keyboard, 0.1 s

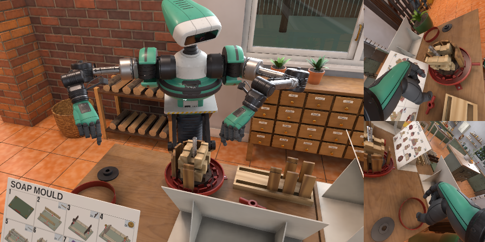R -319 545 807, 1 100 -1, 53 -1 -85, 28, tips 15 17 124, 15 77 125, 6 43 74, -10 40 66, -21 39 60. L 176 570 813, 3 100 -6, 92 -1 39, 28, tips 15 -17 124, 15 -77 125, 6 -44 74, -10 -40 66, -21 -40 59. Base. Camera 1598, -1 51 86, 100 2 0

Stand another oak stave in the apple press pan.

L> d24 f10 s7 i1 e7
